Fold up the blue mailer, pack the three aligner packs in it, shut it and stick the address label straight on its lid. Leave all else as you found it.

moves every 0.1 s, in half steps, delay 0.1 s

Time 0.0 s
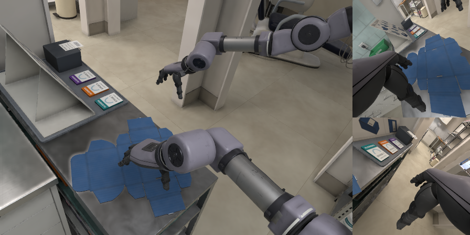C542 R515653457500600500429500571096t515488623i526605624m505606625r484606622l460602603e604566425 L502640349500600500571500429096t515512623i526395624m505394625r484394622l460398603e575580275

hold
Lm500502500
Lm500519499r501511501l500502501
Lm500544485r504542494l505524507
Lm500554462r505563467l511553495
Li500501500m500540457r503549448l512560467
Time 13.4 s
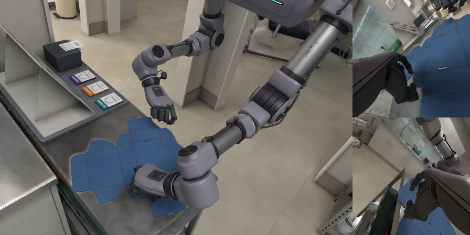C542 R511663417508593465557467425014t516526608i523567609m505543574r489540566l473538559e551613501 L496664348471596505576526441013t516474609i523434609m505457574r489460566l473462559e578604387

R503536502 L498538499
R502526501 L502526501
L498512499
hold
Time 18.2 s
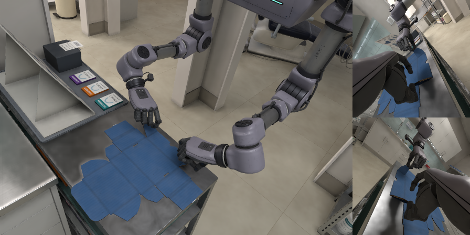C542 R497660409509592461554462425013t515527606i523567609m505543574r489540566l473538559e538615495 L529660377461592510575538445013t515473606i523434609m505457574r489460566l473462559e613615419

R526490480466502479500 L480490525521498534500
R528492476466502479500t501501500 L476494527520498533500t501500502
R531502473471502482500t501498501 L474504530518498529500t501502502
R528514474477500487500t500497503 L472514529514498524500t500503502
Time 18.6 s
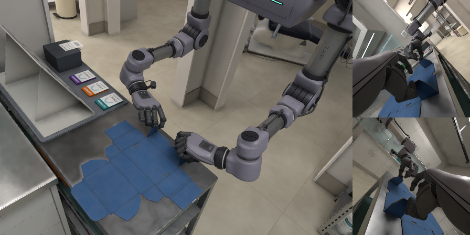C542 R503658403521578441546439436008t517532605i523567609m505543574r489540566l473538559e535615500 L523658383442578522564561454009t517469607i523434609m505457574r489460566l473462559e618615416

R526528477483498489500t499496504 L478528526509500517500t500503502
R519536482488498493500t499495504 L482534519507502513500t500504501
R510528490492500497500 L490526510t499503501
R502512497498500499500t499496501 Lt499503501
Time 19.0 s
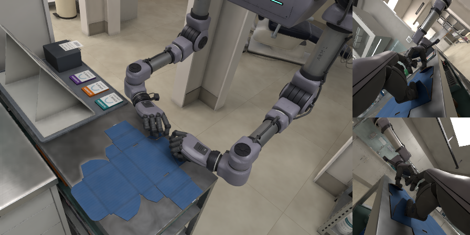C542 R508663399526569433542429443012t516529609i523567609m505543574r489540566l473538559e534615496 L519663388433569527557571458011t517472608i523434609m505457574r489460566l473462559e615615415

R499496502504500501500 L500496500498500499500t499503501
R498480503508500503500t499496501 L501480498495500494500
R492458504514500508500 L505458491491500485500t499503500
R481444505522498514500 L506444479487500477500
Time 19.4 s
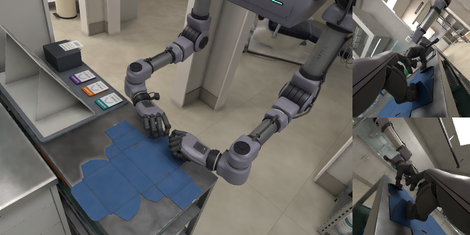C542 R508661399525572435543432441015t515525609i523567609m505543574r489540566l473538559e535615496 L519661388435572526559568456014t516474609i523434609m505457574r489460566l473462559e614615416

R456452504528498516500t500501499 L507454455484502472500t500500499
R432472506531498519500 L506474434482504468500t500499500
R415488505530496520500 L504490417479504468500
R410496501530498520500 L503496411480504470500t500499500
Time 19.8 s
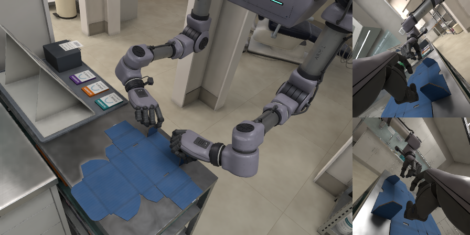C542 R497654401516586451552451430015t515525609i523567609m505543574r489540566l473538559e534615494 L521654377452586517570549448014t515475608i523434609m505457574r489460566l473462559e612615416

R416502491524506518500t500501500 L492502415484504475500
R419508477516516515500 L480508418486502476500
R420512463507526513500 L463512423488500483500
R424516454501534511500 L454518432490498487500
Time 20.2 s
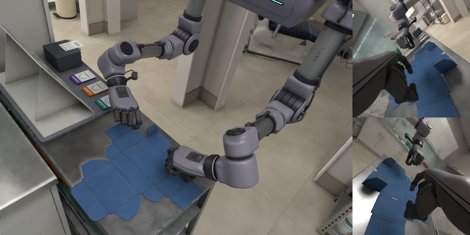C542 R479655399503593464551468420014t515526609i523567609m505543574r489540566l473538559e524615487 L519655360468594508576530442014t516474608i523434609m505457574r489460566l473462559e603614403

R438530449501532511500 L454532439490498487500
R448542452504526511500 L455544450490498487500
R469530468504514508500 L472530471
L490514490
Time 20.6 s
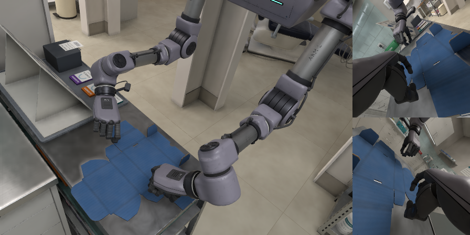C542 R466661389490594467537473411014t515526609i523567609m505543574r489540566l473538559e521614478 L510662348476597502578520441014t515474608i523434609m505457574r489460566l473462559e589610393

L502502501498500499500
hold
hold
R500530497502500501500 L499528502497498498500
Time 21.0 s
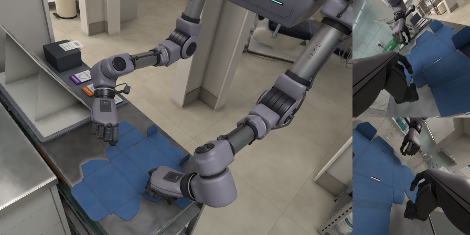C542 R466662389489594467536473411014t515526609i523567609m505543574r489540566l473538559e521614476 L509662347477597501578519441014t515474608i523434609m505457574r489460566l473462559e587609392

R500556497506502502500 L499552504496496495500
R502552497506502502500 L495550506496498495500
R505530494506502502500 L492528507495498496500
R510512490 L488512509495500496500
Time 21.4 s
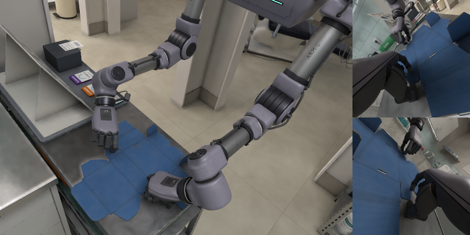C542 R466670388487595470535476410014t515526609i523567609m505543574r489540566l473538559e521613474 L509671348480598498580516442014t515474608i523434609m505457574r489460566l473462559e585609392

R513502490506502502500 L489502511496500495500
R513496490510502503500 L491494511495498491500
R510488490512502504500 L493486509493498489500
R509474492500500500500t502502500 L490474510500498500500t501497499
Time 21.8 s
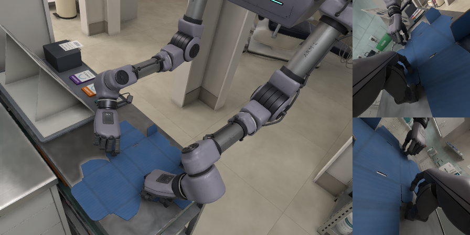C542 R467670387485596476535483408017t514524609i523567609m505543574r489540566l473538559e523613470 L507671349485599494581509442016t515476609i523434609m505457574r489460566l473462559e583608395

R510464490482498494500t503503499 L489466511511500516500
R515464491469498488500t503505497 L490464513519502528500t501495498
R517468491463498486500t504507497 L489468514523500533500t502494497
R520474488461498485500t505508497 L487472517524498534500t502493497
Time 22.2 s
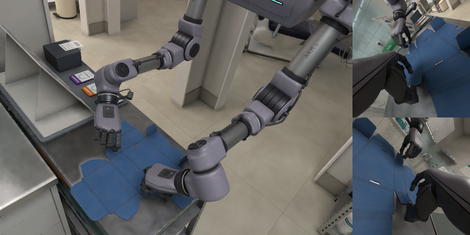C542 R468663385489593464535470411018t513522610i523567609m505543574r489540566l473538559e524613473 L505664351474596501579522443018t515478610i523434609m505457574r489460566l473462559e585609395

R521480486461498485500t505508498 L484478521523498536500t502492498
R525486484460498487500t505507498 L482484524525498537500t502493499
R528490484460498487500t503503499 L482488524523498536500
R532494479461498488500t502500500 L478494528521500534500t501500501
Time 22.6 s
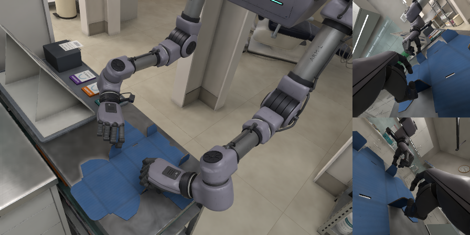C542 R473658381497580440533444424009t517531606i523567609m505543574r489540566l473538559e521614480 L501659355451586515571549450009t516470606i523434609m505457574r489460566l473462559e591610392

R532500475465498490500t500498501 L474500530518500532500t500501501
R529512472471498492500t500497502 L471512531513498525500t500502502
R527524475479498494500t499497503 L475524526509500517500t499503502
R519530482488498496500t499497503 L480530520507502513500t499503502
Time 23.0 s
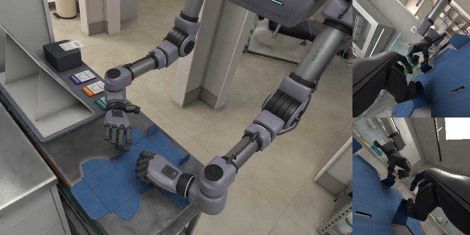C542 R479659375502565424530427439011t518529607i523567609m505543574r489540566l473538559e519614481 L495659361436573524560567457010t516470607i523434609m505457574r489460566l473462559e591610390

R513530490491498498500t498497502 L490530510505500509500t499504501
R505518496t498497501 L496520505502500504500
R503504500500500500500 L499504502
R499478502510500500500t499496501 L501476498495500491500t500503501
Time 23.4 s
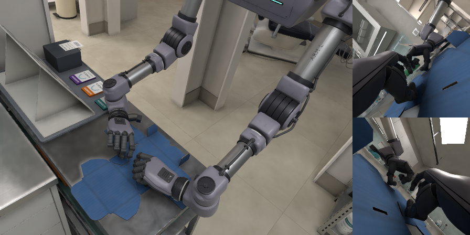C542 R481663373504561421529423443012t516529608i523567609m505543574r489540566l473538559e517613477 L493664363432568526556572458012t516472608i523434609m505457574r489460566l473462559e587607386

R495454506520500503500 L508450496491500483500t500503501
R492444524526500505500 L525442494488496476500
R491454544531498506500t500501499 L545454492487494475500t500500499
R490472568535492507500 L567474491487490475500t500499499
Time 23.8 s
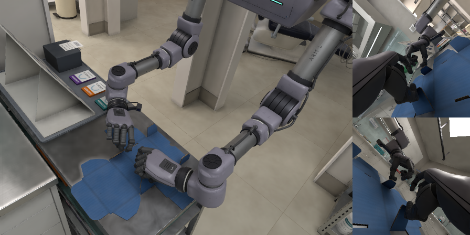C542 R480655376502572430531433432015t515525609i523567609m505543574r489540566l473538559e523614480 L497655362441578520565561455015t516475609i523434609m505457574r489460566l473462559e591611394

R489488583538488507500 L581488490487490475500
R487498589536488505500 L589498490490490474500
R487500589535486507500 L590500489488492476500
R483512591534484509500 L591512484487498475500
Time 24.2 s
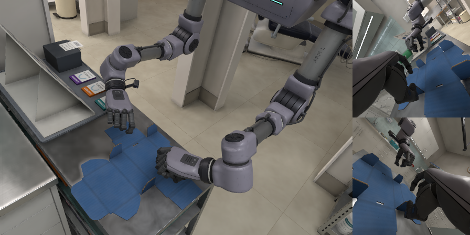C542 R478653394503587451539454420014t515526608i523567609m505543574r489540566l473538559e524615488 L514653359456589509578544455014t516474608i523434609m505457574r489460566l473462559e602614402

R480526591533480510500 L591526477484506475500
R474542589529476512500 L588540472486516476500
R471548584525476514500 L585548472487522477500
R480532552514484508500 L552532482491516485500
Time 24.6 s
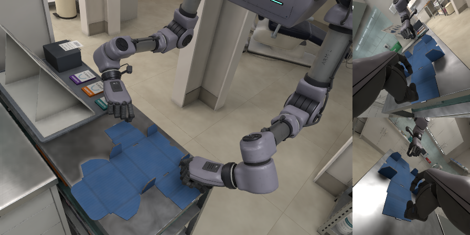C542 R474659414502596472554475419014t515526608i523567609m505543574r489540566l473538559e518614497 L533659354472596502581525447014t516474608i523434609m505457574r489460566l473462559e614615401

L522512492
R499502502
R501500498 L500500500
hold
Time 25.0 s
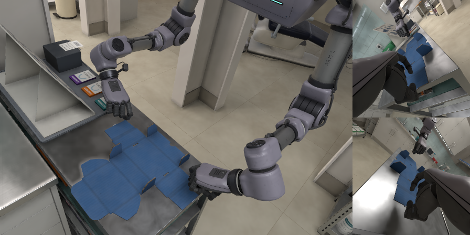C542 R472662418501597476558480421014t515526608i523567609m505543574r489540566l473538559e515613499 L538662352476597500579520442014t516474608i523434609m505457574r489460566l473462559e617614398

hold
hold
L499500502
hold
hold
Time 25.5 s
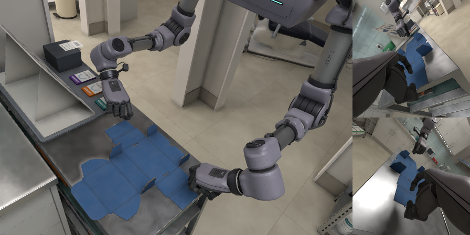C542 R472662418501597476558480421014t515526608i523567609m505543574r489540566l473538559e515613499 L538662353476597500579520442014t516474608i523434609m505457574r489460566l473462559e617614398

hold
R503528500503502502500 L500530500498500496500
R504552501506502505500 L499554502498500493500
R508552499508502506500 L496552505498500493500
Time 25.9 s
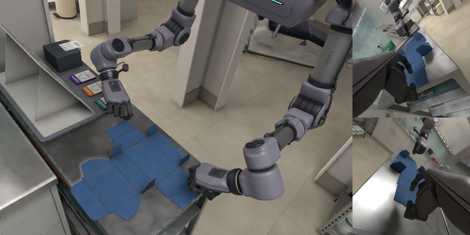C542 R472664418500597476558481421014t515526608i523567609m505543574r489540566l473538559e516613499 L538664353477597500579519442014t516474608i523434609m505457574r489460566l473462559e616614399

R505530496506500505500 L494530505496500495500
R509514492 L491512508
R510502490503500502500 L489502511497500498500
R511496489506502505500 L493494509493500492500
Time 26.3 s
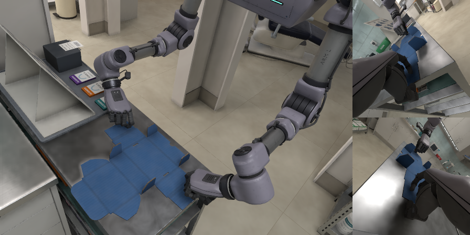C542 R473671418497598481558486420014t515526608i523567609m505543574r489540566l473538559e519614495 L537672354480598498580515441013t516474608i523434609m505457574r489460566l473462559e612615401

R508488493508502506500 L494488508495498491500i500499501
R502480497498500499500t501502500 L494480505503500502500t500498500
R504478498484498488500 L496478505512502517500t501497499
R505476496475496480500t502504499 L498476503516504525500
